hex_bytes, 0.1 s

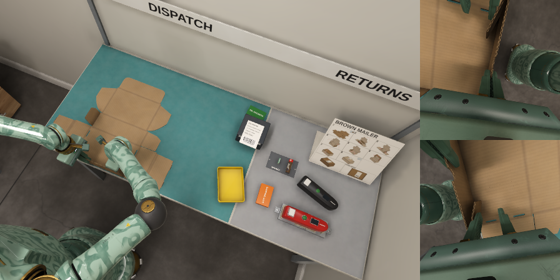R -324 1172 372, -25 96 10, 39 0 92, 36. L -451 1169 375, 25 97 -8, -38 2 -92, 3. Base. Camera 1235, 4 93 37, 100 -5 0

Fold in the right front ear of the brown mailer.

7ED82E74D7D584C7F5BFA800800800800800800FFD800800800
